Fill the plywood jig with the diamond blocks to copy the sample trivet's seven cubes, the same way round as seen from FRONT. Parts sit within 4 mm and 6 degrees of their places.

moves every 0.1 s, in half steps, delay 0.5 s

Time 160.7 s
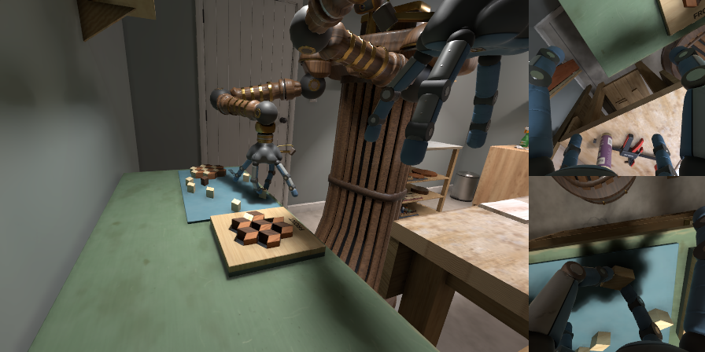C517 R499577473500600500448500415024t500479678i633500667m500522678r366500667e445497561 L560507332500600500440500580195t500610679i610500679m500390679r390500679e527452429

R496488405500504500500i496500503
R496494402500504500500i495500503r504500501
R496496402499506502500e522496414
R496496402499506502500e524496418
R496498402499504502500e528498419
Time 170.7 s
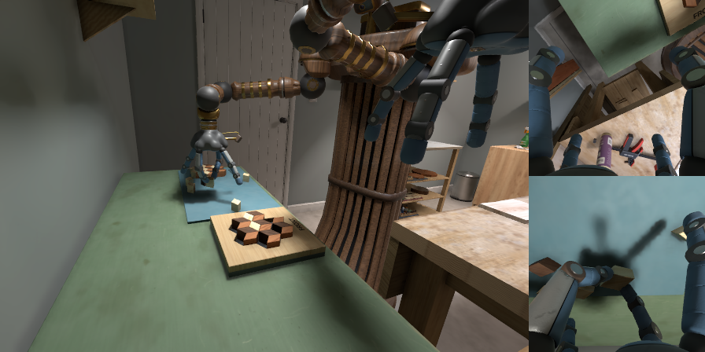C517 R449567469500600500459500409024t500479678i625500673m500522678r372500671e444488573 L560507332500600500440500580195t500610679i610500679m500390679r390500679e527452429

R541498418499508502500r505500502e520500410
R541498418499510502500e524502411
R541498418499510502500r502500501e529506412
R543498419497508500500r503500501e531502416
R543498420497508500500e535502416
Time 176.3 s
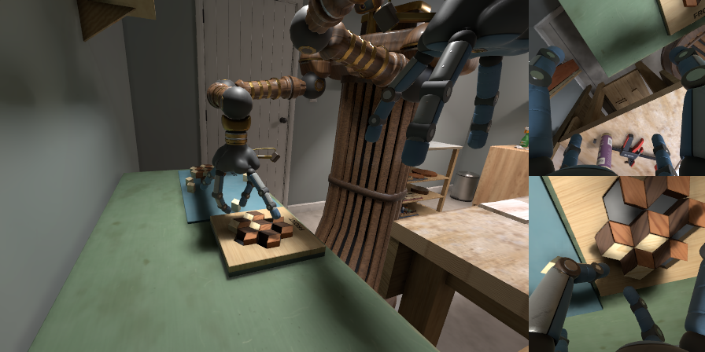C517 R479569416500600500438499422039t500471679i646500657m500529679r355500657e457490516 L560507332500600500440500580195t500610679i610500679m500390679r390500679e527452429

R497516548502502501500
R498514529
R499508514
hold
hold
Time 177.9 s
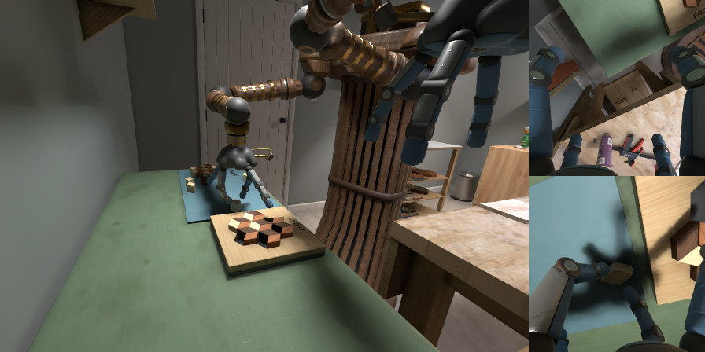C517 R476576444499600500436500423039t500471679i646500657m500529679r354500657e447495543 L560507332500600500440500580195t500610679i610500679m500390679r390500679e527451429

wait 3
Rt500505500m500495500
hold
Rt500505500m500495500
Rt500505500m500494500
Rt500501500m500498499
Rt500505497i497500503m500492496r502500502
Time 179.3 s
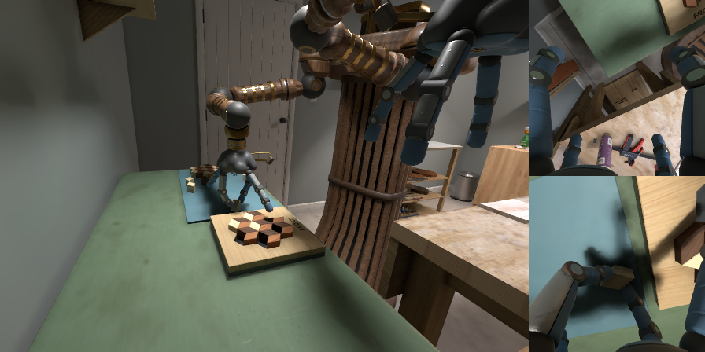C517 R476579444499600500436500423027t500477679i646500657m500523680r354500657e448496543 L560507332500600500440500580195t500610679i610500679m500390679r390500679e527451429

R502454501i492500505r508500505
R504452495i492500505r508500505
R505460484i492500505r506500504
R509470462i492500505r506500504
R512478434501498498500i491500504r506500504e517486433
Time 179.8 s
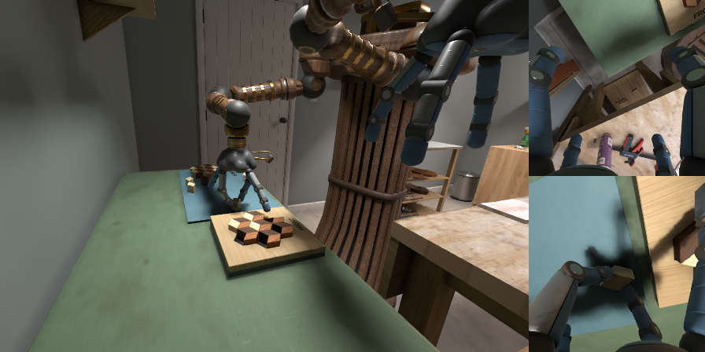C517 R476577444499600500436500423024t500479678i636500665m500522678r363500664e447495543 L560507332500600500440500580195t500610679i610500679m500390679r390500679e527451429

R517486418i492500504r506500504
R519490412r507500504
R519496412499498502500r507500503
R517498410e542496414
R516498412e546496415
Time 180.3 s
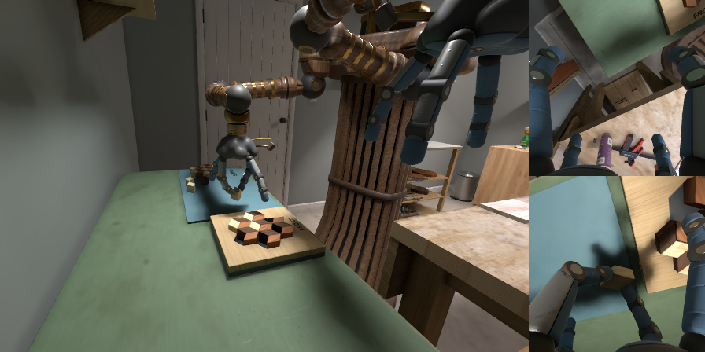C517 R477566439500600500436500423024t500479678i623500673m500522678r374500671e448490539 L560507332500600500440500580195t500610679i610500679m500390679r390500679e527451429

R517498413e550500420
R517504418497498500500e553506422
R515510424e553508432
R511514441e546508445
R508514463
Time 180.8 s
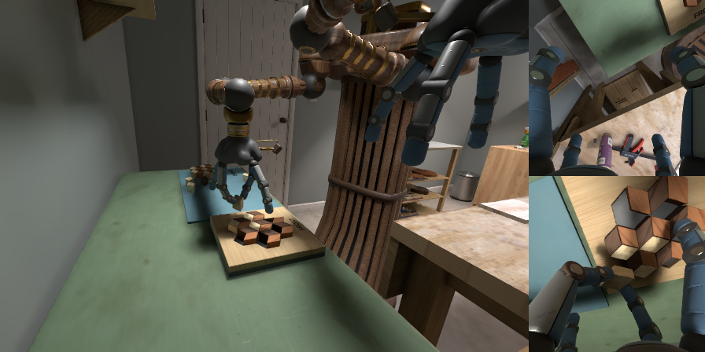C517 R481564414500600501437501422024t500479678i616500677m500522678r384500677e457488515 L560507331500600500440500580195t500610679i610500679m500390679r390500679e527451429

R503510482
hold
hold
hold
hold
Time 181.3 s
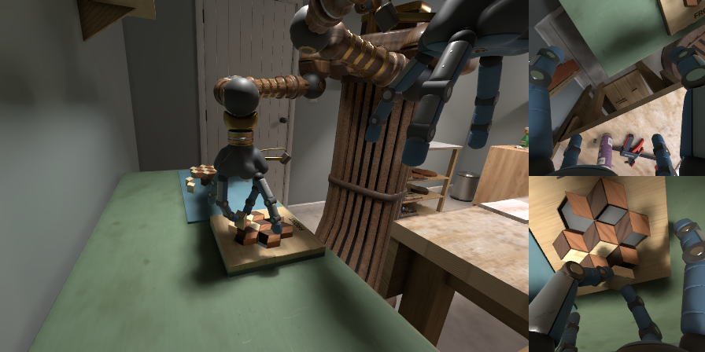C517 R485566392501600501438502422024t500479678i615500677m500522678r385500677e471488495 L560507331500600500440500580195t500610679i610500679m500390679r390500679e527451429

R499500502499498502500
R497504500
R496506499
R497508500
R499508502
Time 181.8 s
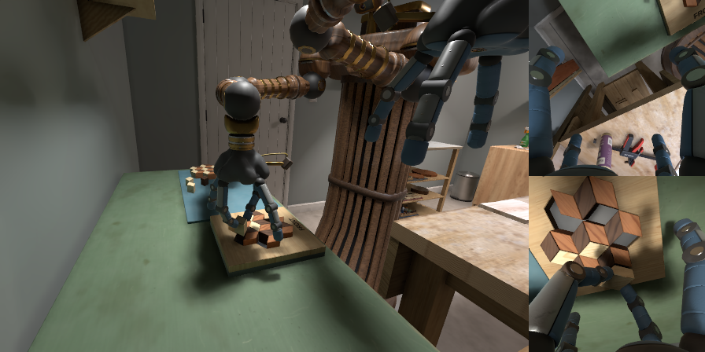C517 R486568390500600500438501422024t500479678i615500677m500522678r385500677e473489493 L560507332500600500440500580195t500610679i610500679m500390679r390500679e526451429

R502508504500498500500
R504508505
R504510505
R501510506
R501508506
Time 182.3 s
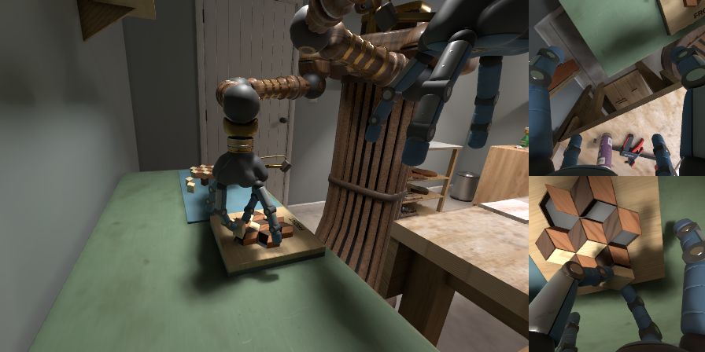C517 R485569389500600500438500421024t500479678i615500677m500522678r385500677e473490493 L560507331500600500440500580195t500610679i610500679m500390679r390500679e527451429

R502508504
R502506504
R500502503
R500500503t500506497m500492496
Rt500499500m500499500
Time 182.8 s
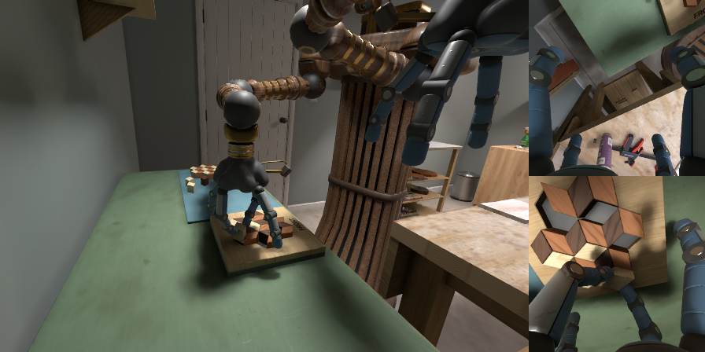C517 R485572389500600500439500421024t500479678i615500677m500522678r385500677e473491493 L560507331500600500440500580195t500610679i610500679m500390679r390500679e527451429

Rm500501500
Rt500498500m500501500
Rm500502499
Rt500497500i502500499m500503500r498500499
hold
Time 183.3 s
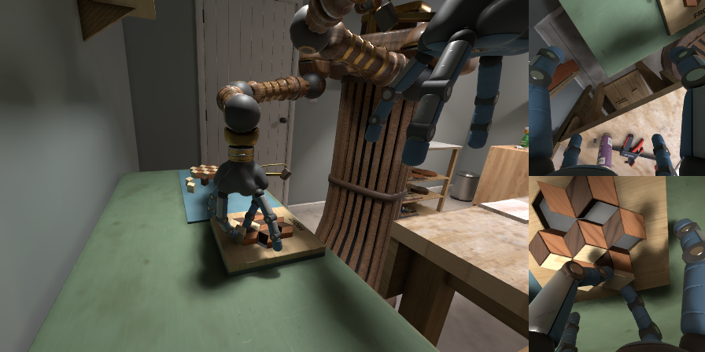C517 R485574389500600500439500421024t500479678i615500677m500522678r385500677e474492493 L560507331500600500440500580195t500610679i610500679m500390679r390500679e527451429

Ri515500492r486500493
Rt500499500i517500491m500502500r483500491
Rt500499500i517500490r480500488
Ri516500489r483500488
Ri512500490r488500491
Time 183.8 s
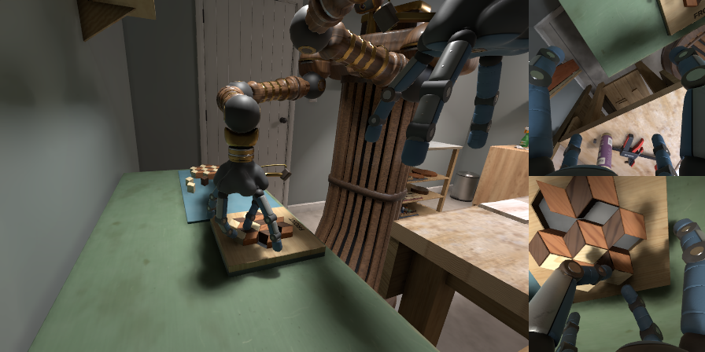C517 R485574389500600500439500421030t500475678i616500677m500524678r385500677e474493493 L560507331500600500440500580195t500610679i610500679m500390679r390500679e527451429

Ri509500493r492500494
R497490510500502500500t500498500m500502500
R492478521500506500500
R483472542498512499500i501500499e468486533
R473476570498520499500
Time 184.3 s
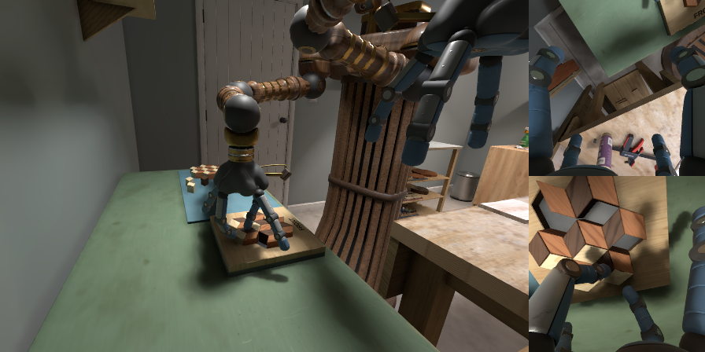C517 R485574389500600500439500421035t500473679i637500665m500527678r362500664e474493493 L560507331500600500440500580195t500610679i610500679m500390679r390500679e527451429

R461484588500526500500
R459492594501528498500
R459498594501528498500e454508578
R461500593501528498500e459502579
R461500596501528498500e462506584
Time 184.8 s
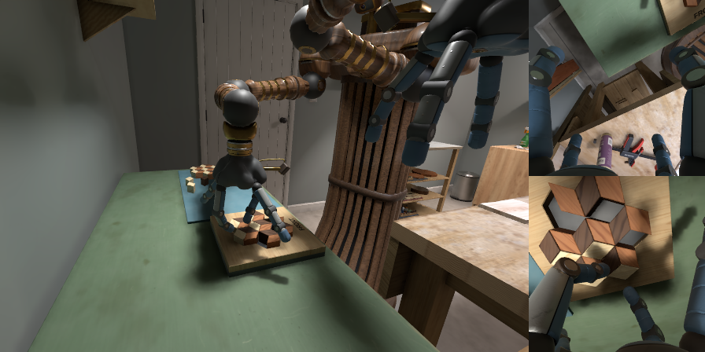C517 R483571394500600500435500424039t500471679i646500658m500529678r354500658e469490498 L560507331500600500440500580195t500610679i610500679m500390679r390500679e527451429

R461500596501528498500e468510583
R459500594501528498500e472506584
R459500594503528500500e477504585
R459500594503528500500e481506586
R461500593501526498500e485508586
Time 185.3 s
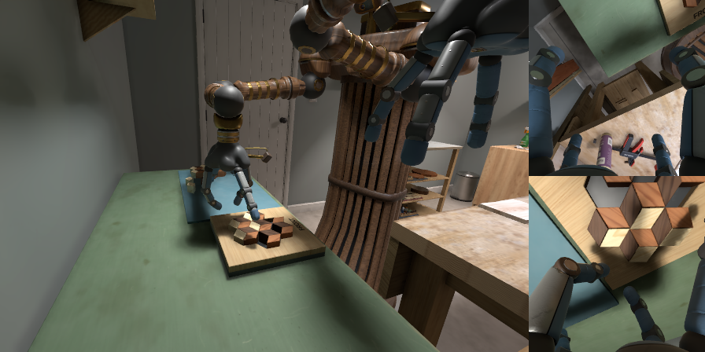C517 R472569418499600499418499443039t500471679i646500657m500529678r354500658e454491522 L560507331500600500440500580195t500610679i610500679m500390679r390500679e527451429

R461500593501526498500e489506584
R462500594501528498500e494504585
R463498592501528498500e498504583
R462498591503528500500e502504581
R461500593503528500500e506506582
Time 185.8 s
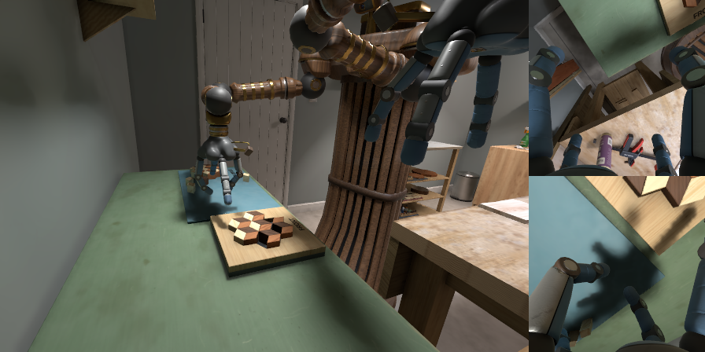C517 R461569445499600499405499468039t500471679i646500657m500529678r354500658e446492548 L560507332500600500440500580195t500610679i610500679m500390679r390500679e527451429

R461498593501526498500e509502584
R462500591500526500500e513502582
R462502591502528501500e517504578
R463506587503526500500e519506572
R467510578503524500500e519508562
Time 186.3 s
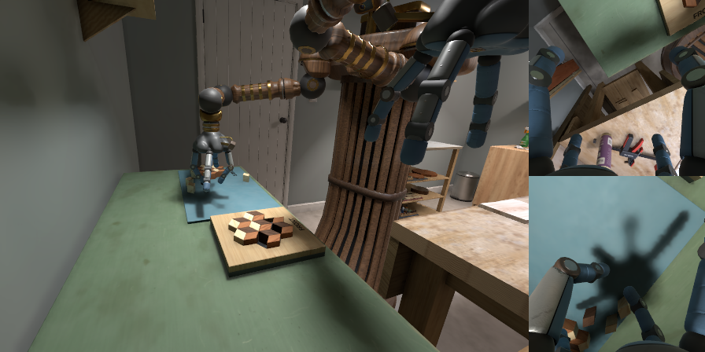C517 R450569470500600499400500494039t500471679i646500657m500529678r354500658e444493575 L560507332500600500440500580195t500610679i610500679m500390679r390500679e527451429

R475512561502520501500e515504546
R486514539500512500500
R494510521500506500500
hold
hold
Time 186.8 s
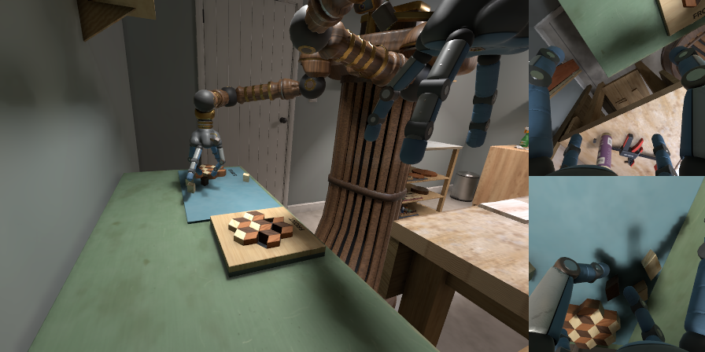C517 R438570496500600499402500520039t500471679i646500657m500529678r354500658e449494600 L560507332500600500440500580195t500610679i610500679m500390679r390500679e527451429

R503498500
hold
hold
hold
R504498498
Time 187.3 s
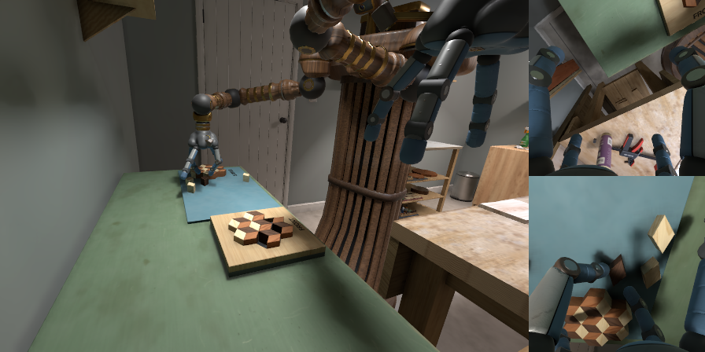C517 R434573506500600499405500531039t500471679i646500657m500529678r354500658e452495609 L560507332500600500440500580195t500610679i610500679m500390679r390500679e527452429

R505498496
hold
hold
hold
R500506500
R500514500
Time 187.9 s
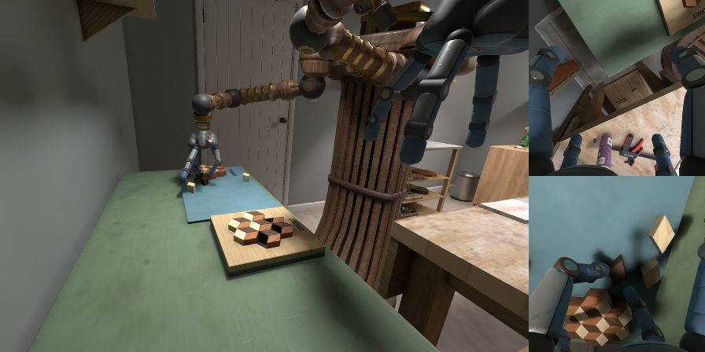C517 R434573506500600499405500531039t500471679i646500657m500529678r354500658e452495609 L560507332500600500440500580195t500610679i610500679m500390679r390500679e527452429

R501518498
R503520500
R503516500502500501500
R503508500
hold
hold
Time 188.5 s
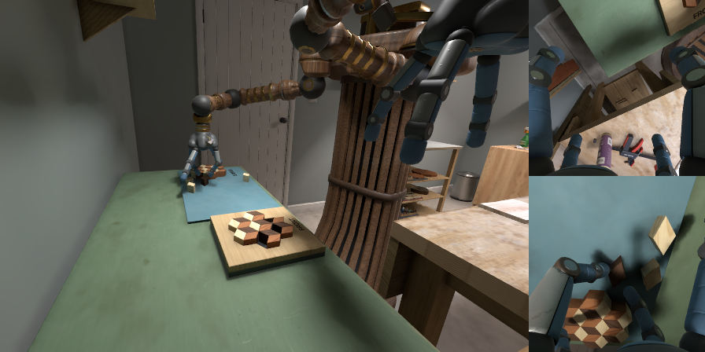C517 R434575506500600499405500531039t500471679i646500657m500529678r354500658e452496609 L560507332500600500440500580195t500610679i610500679m500390679r390500679e527452429

hold
Rt500504500m500495500
Rm500491500
Rt500504500m500496500
Rt500504500m500495500
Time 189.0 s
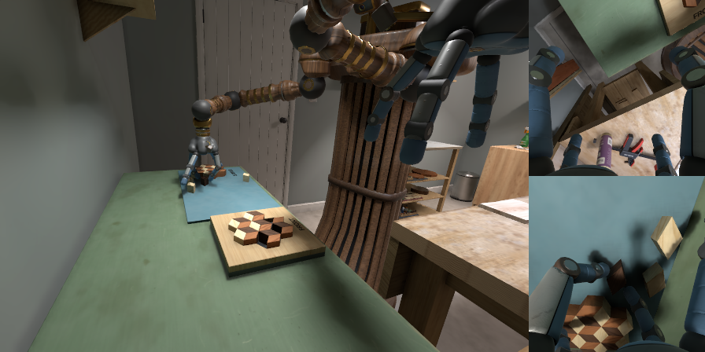C517 R434579505500600500405500531039t500471679i646500657m500529678r354500658e452498608 L560507332500600500440500580195t500610679i610500679m500390679r390500679e527452429

Rt500504500m500496500
Rt500505500
Rt500503498i498500502m500494497
Rt500508495i493500506m500488492r504500504
Rt500510493m500483490r509500507
Rt500511494i492500506m500485491r509500507
R503490500t500512494i492500506m500484492r508500506
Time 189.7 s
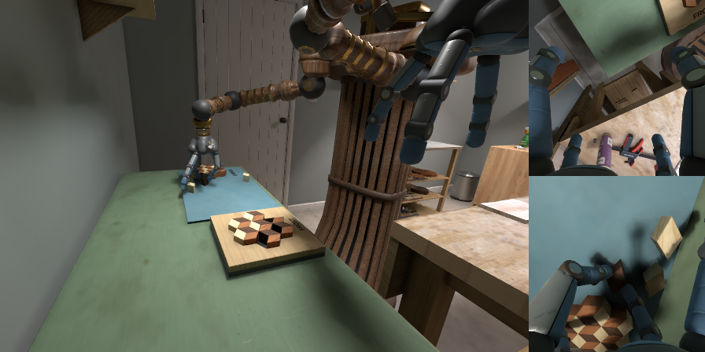C517 R434579505500600500405500531026t500477679i646500657m500522679r354500658e452498608 L560507332500600500440500580195t500610679i610500679m500390679r390500679e527452429

R503478500i492500506r508500506
R503466500i492500505r508500505e495480496
R503454500i492500505r508500505e494474495
R506452495500498500500i492500505r508500505e493478492
R516460485500494500500i492500505r508500505e490482483
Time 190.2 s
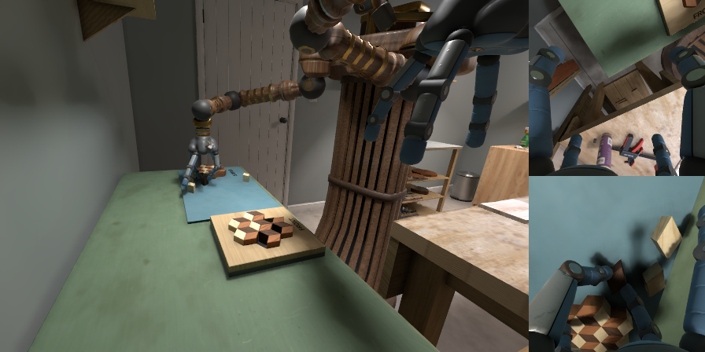C517 R434579505500600500405500531024t500478678i638500664m500521678r363500665e452498608 L560507332500600500440500580195t500610679i610500679m500390679r390500679e527452429

R530470467500488500500i492500504r507500504e487488468
R549478444501478498500e481494446
R563484429501472498500e477494430
R566492425500470500500t500511495i496500502r502500501e479498422
R566496425500470500500e481500421
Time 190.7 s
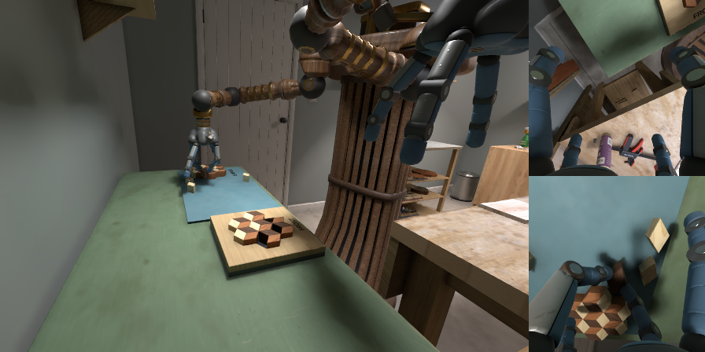C517 R435568505500600500404500530023t500478678i626500672m500521678r375500673e451493608 L560507332500600500440500580195t500610679i610500679m500390679r390500679e527452429

R567496427500470500500e485502416
R567498427500470500500e488504416
R566498425500470500500e491506411
R566498425498470499500e495502409
R566498425497470500500e500500410
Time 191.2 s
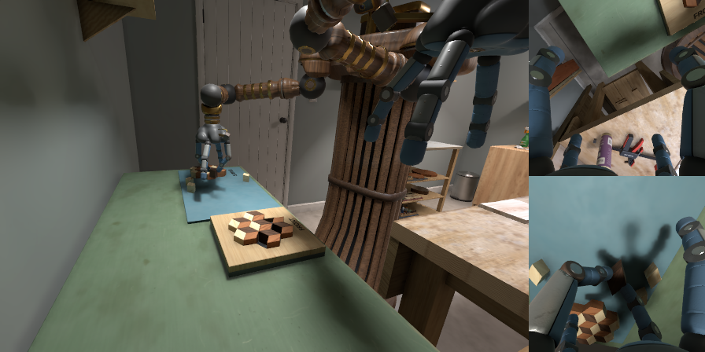C517 R449564487500600500400500506023t500478678i617500676m500521678r380500676e447490594 L560507332500600500440500580195t500610679i610500679m500390679r390500679e527452429

R565498426497470500500e505504406
R567498427498470499500e509502404
R567498427500470500500
R566498425499470502500
R566498425497472500500e521502408
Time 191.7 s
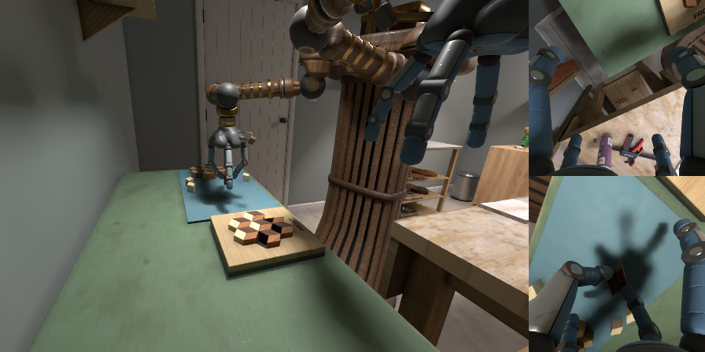C517 R467564466500600500403500477023t500478678i615500677m500521678r381500676e444490570 L560507332500600500440500580195t500610679i610500679m500390679r390500679e527452429

R567498427498472499500e525498409
R565498429498470499500e530498410
R565498426497470500500
R561502431497472500500
R557508437498474499500
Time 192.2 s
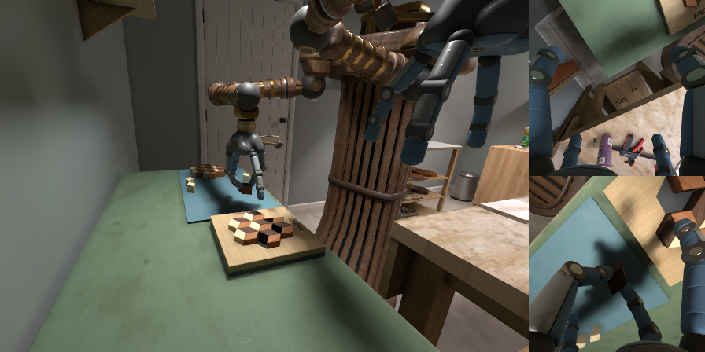C517 R485564445500600501414500450023t500478678i615500677m500521678r381500676e446490544 L560507332500600500440500580195t500610679i610500679m500390679r390500679e527452429

R544512451498480499500e531508446
R530514470497486500500e521504466
R515510486497492500500
hold
hold
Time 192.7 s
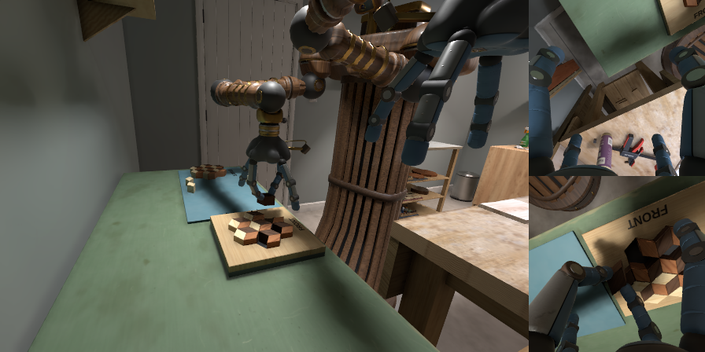C517 R503565425500600501431501428023t500478678i615500677m500521678r381500676e455490519 L560507331500600500440500580195t500610679i610500679m500390679r390500679e527452429

R500498503
hold
hold
hold
R498500506
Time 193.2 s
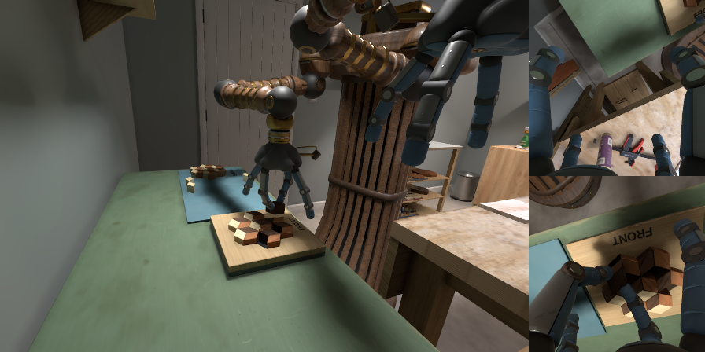C517 R508568418500600500438500421023t500478678i615500677m500521678r381500676e460491510 L560507331500600500440500580195t500610679i610500679m500390679r390500679e526451429

hold
hold
hold
hold
R502502504
R502506504500500503500
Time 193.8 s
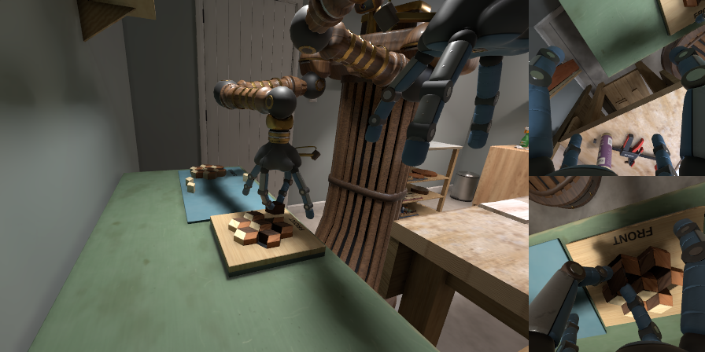C517 R508568418500600500438500422023t500478678i615500677m500521678r381500676e460491510 L560507331500600500440500580195t500610679i610500679m500390679r390500679e527451429

R500510503
R500510503
R500510503
R499508502
R500508500
R500508500
R500508500
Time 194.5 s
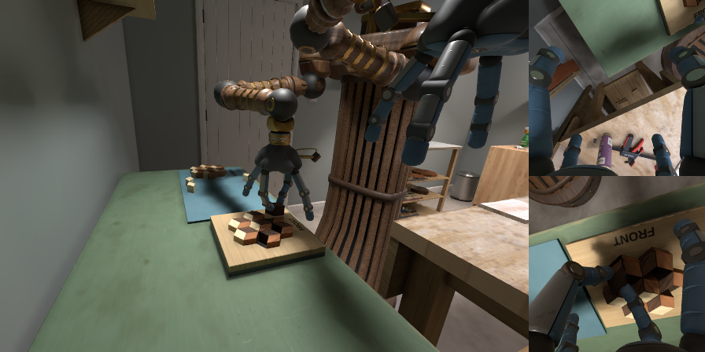C517 R508569418499600500438500422023t500478678i615500677m500521678r381500676e460491510 L560507331500600500440500580195t500610679i610500679m500390679r390500679e527451429

R499508502
R499508502
R500506503
R502506504
R502508504
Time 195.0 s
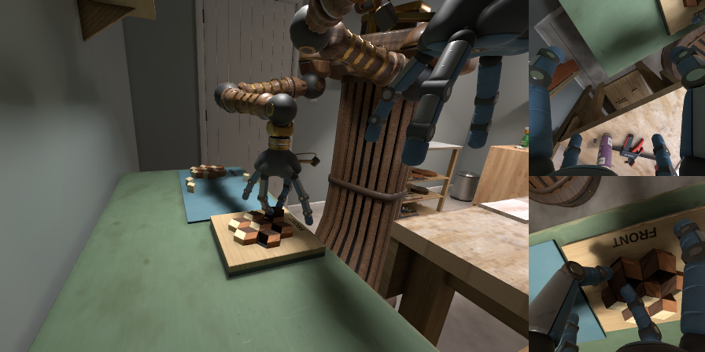C517 R508572418499600500438500422023t500478678i615500677m500521678r381500676e461493510 L560507331500600500440500580195t500610679i610500679m500390679r390500679e527451429

R500510503
R501510506
R501508506e500502500
R500506503t500509495m500488494e501500498
Rt500503498m500496498
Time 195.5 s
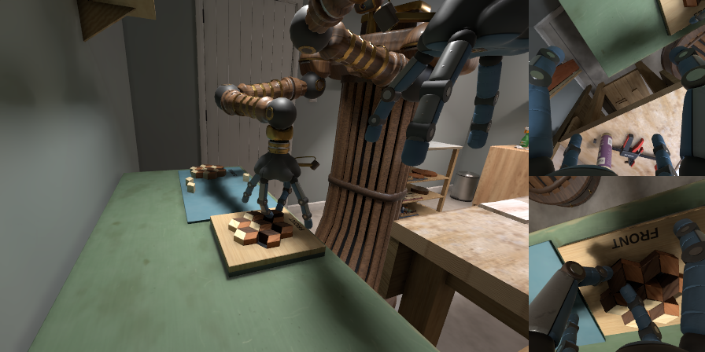C517 R508575418499600500438500422023t500478678i615500677m500521678r381500676e461495510 L560507331500600500440500580195t500610679i610500679m500390679r390500679e527451429

Rt500499500m500501500
Rt500498500m500501500
Rt500498500m500501500
Rt500498500m500502500
Rt500498500
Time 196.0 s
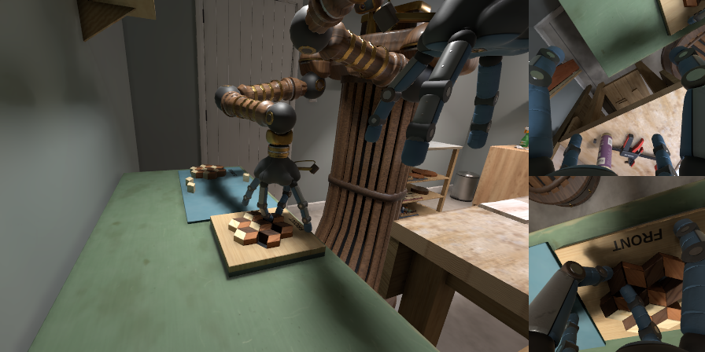C517 R508578418499600500438499422024t500478678i615500677m500521678r381500676e461496510 L560507331500600500440500580195t500610679i610500679m500390679r390500679e527451429

Rt500499500
Rt500499500i515500492m500502500r487500492
Ri520500488r484500490
Ri521500487r484500490
Ri516500489r485500489
Ri511500491r488500491
R500494503t500497500i507500494m500503500
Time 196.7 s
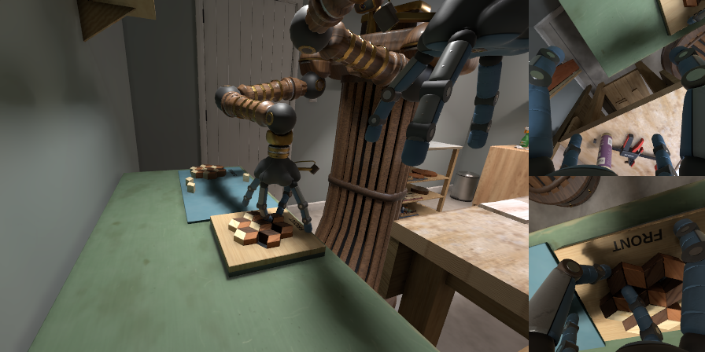C517 R508578418499600500438500422031t500474678i616500677m500525679r381500676e461496510 L560507331500600500440500580195t500610679i610500679m500390679r390500679e527451429

R500476503r496500496
R499456504i503500497
R489456512500498500500i505500496r499500499
R477468520r497500497e484482521
R456484539500496500500r497500497e474486541
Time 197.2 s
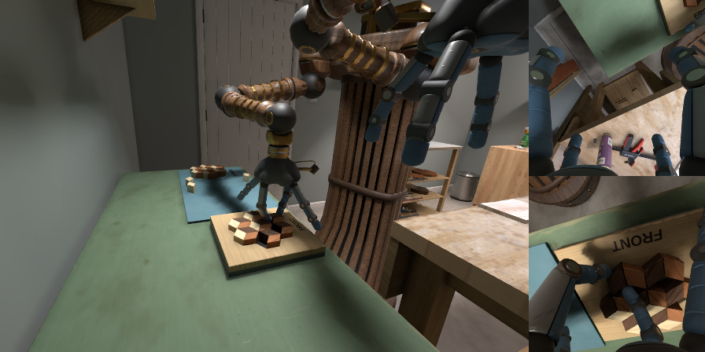C517 R508578418499600500438500422033t500474678i642500661m500526679r356500660e461496510 L560507331500600500440500580195t500610679i610500679m500390679r390500679e527451429

R435494554501494498500r495500496e466494562
R425498561501494498500i502500498e465500574
R421498563500494500500r495500496e468502576
R422498564500494500500r496500497e470498580
R423498563500496500500r498500498e475500576
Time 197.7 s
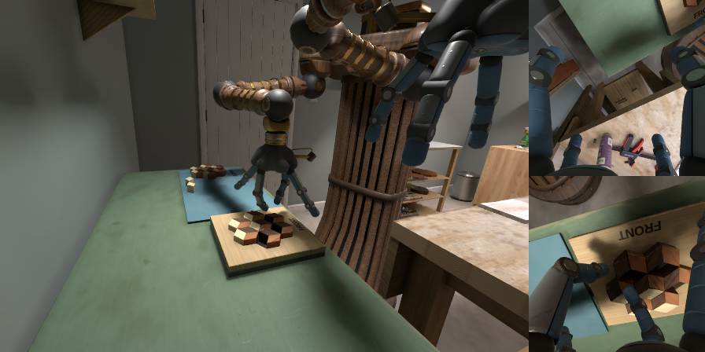C517 R504569421499600500439499421039t500471678i644500659m500529679r358500661e459491513 L560507331500600500440500580195t500610679i610500679m500390679r390500679e527451429

R423498563502496501500e479500574
R423500563502494501500e482496574
R423500563500494500500r498500498e486496572
R422498564501494498500e490496567
R422498564503494500500e493498567
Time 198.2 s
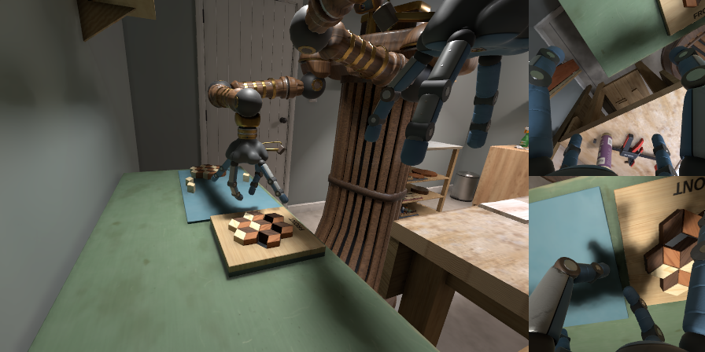C517 R483569438500600499444499417039t500471678i644500659m500529679r354500657e449490534 L560507332500600500440500580195t500610679i610500679m500390679r390500679e527451429

R423500563502494501500e495496564
R425500561500494500500e497496560
R425498561500496500500e499496554
R423500563502496501500e501494556
R425502561502494501500e503500550
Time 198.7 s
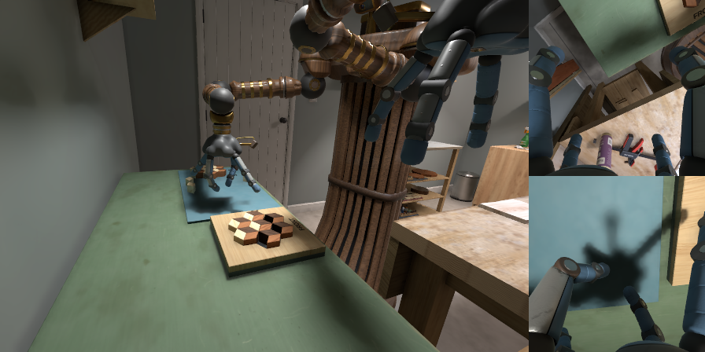C517 R461569455500600500449500414039t500471678i644500659m500529679r356500659e444489556 L560507332500600500440500580195t500610679i610500679m500390679r390500679e527451429

R431506556500494500500e503502542
R440512547499496502500
R456514535500498503500
R476512522
R491506508502500501500
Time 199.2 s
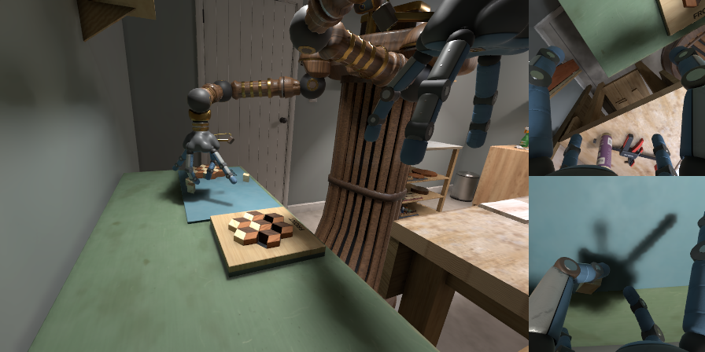C517 R439569473500600500454500411039t500471678i644500659m500529679r356500659e444487575 L560507332500600500440500580195t500610679i610500679m500390679r390500679e527452429

hold
hold
hold
hold
hold
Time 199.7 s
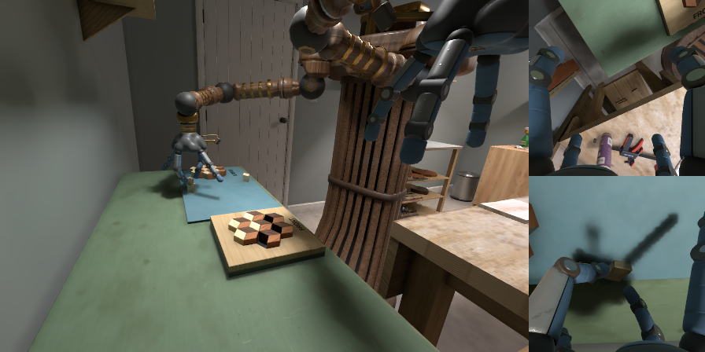C517 R426573483500600500457500410039t500471678i644500659m500529679r356500659e445488585 L560507332500600500440500580195t500610679i610500679m500390679r390500679e527452429

hold
R504498498
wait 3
R503506500
R503516500500498500500
R502522501
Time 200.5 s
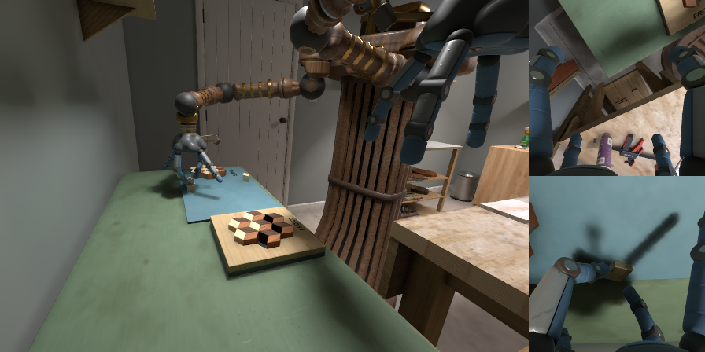C517 R426573483500600500457500410039t500471678i644500659m500529679r356500659e445488585 L560507332500600500440500580195t500610679i610500679m500390679r390500679e527452429

R502522501
R502514501
R503506500
hold
hold
